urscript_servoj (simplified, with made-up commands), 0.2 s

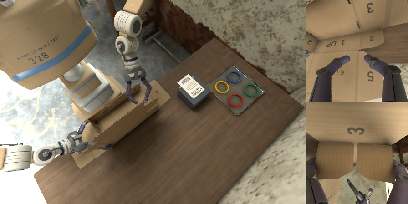R joints 94 39 -121 94 -13 23 -20, 444 -94 861, 7 79 -61, -100 9 0, 126, tips 0 -88 136, 0 78 142. L joints 108 36 -106 116 -50 -22 54, 496 131 951, 57 -35 -74, 40 91 -12, 31, tips 0 24 146, 0 -23 146. Torso joints 446. Base. Camera 733 3 1585, -28 23 -93, 70 71 -3
right: servoj([1.6415, 0.6817, -2.1064, 1.6360, -0.2200, 0.4083, -0.3548])
right: rq_move(0)
right: set_thumb([0.000, -0.088, 0.136])
right: set_index([0.000, 0.078, 0.142])
left: servoj([1.8882, 0.6337, -1.8442, 2.0325, -0.8642, -0.3911, 0.9493])
left: rq_move(193)
left: set_thumb([0.000, 0.024, 0.146])
left: set_index([0.000, -0.023, 0.146])
set_torso([0.446])
set_base([0.000, 0.000, 0.0000])

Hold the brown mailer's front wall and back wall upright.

right: servoj([1.6453, 0.6805, -2.1054, 1.6332, -0.2233, 0.4156, -0.3514])
right: set_thumb([0.000, -0.075, 0.143])
right: set_index([0.000, 0.058, 0.149])
left: servoj([1.8043, 0.8473, -1.9148, 1.9015, -0.6381, -0.0823, 0.5271])
left: rq_move(192)
left: set_index([0.000, -0.023, 0.147])
set_torso([0.444])
set_base([0.000, 0.000, -0.0001])
